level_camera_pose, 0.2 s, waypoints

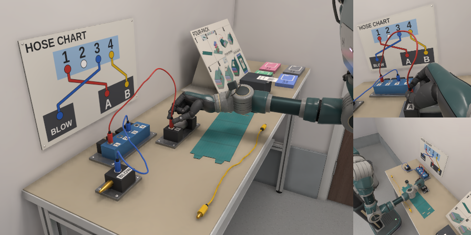R -12 408 860, -73 52 -44, -67 -41 62, 0, tips 16 37 124, 17 56 125, 7 45 62, -10 42 56, -22 42 51. Base. Camera 488, 0 43 90, 100 0 0
R497602465427552456433459562000t500500500i500500500m500500500r500500500l500500500 B500500500

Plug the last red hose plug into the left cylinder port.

R497605465428553456432460562000t502527488i505471485m500499501r499500499
